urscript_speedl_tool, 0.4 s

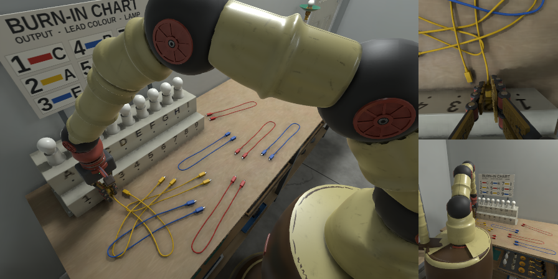R -325 643 389, -5 100 3, -66 -1 -75, 12. Base. Camera 688, 2 70 72, 100 -2 0

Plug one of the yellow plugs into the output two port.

speedl(in_tool([-0.005, 0.004, -0.005, -0.01, -0.02, 0.00]), a=5)
rq_move(207)
set_base([0.000, 0.000, 0.000])
